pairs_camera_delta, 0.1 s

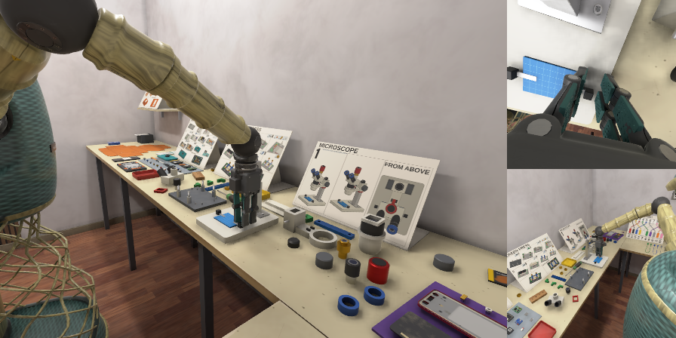R -25 145 808, -2 97 26, 66 20 -72, 24. Base. Camera 393, 2 -97 -25

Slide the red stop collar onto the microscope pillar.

position x=-11 y=-18 z=+0 rotation rx=+0.1 ry=+0.0 rz=-0.1 | base forward=+0 left=+0 turn_left=+0.0
